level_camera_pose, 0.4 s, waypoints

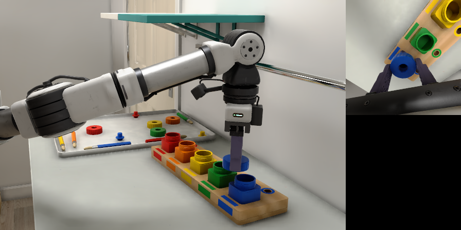R 129 291 742, -1 100 -1, 20 1 98, 51. Base. Camera 402, 0 26 97, 100 -1 0
R532573436499600499520501598051 B500500500

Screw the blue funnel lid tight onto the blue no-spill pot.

R537574433500600499515501599047
